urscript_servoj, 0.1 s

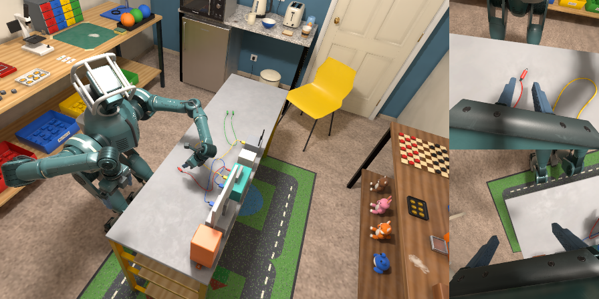R joints -5 124 31 106 -50 101 -149, 339 -340 262, 0 0 -100, 0 100 0, 110. L joints 101 10 -102 65 -49 109 -130, 428 46 90, -58 6 -82, 12 99 -1, 34. Torso joints 245. Base. Camera 845 -765 1160, -19 67 -72, 92 38 11
servoj([-0.0811, 2.1662, 0.5462, 1.8560, -0.8644, 1.7598, -2.5921]) # right
rq_move(0) # right
servoj([1.7683, 0.1728, -1.7797, 1.1365, -0.8511, 1.9066, -2.2626]) # left
rq_move(176) # left
set_torso([0.245])
set_base([0.000, 0.000, 0.0000])

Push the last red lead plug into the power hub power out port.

servoj([-0.0818, 2.1653, 0.5455, 1.8582, -0.8656, 1.7573, -2.5911]) # right
servoj([1.7913, 0.1123, -1.8389, 1.1820, -0.8876, 1.9153, -2.4515]) # left
set_torso([0.246])
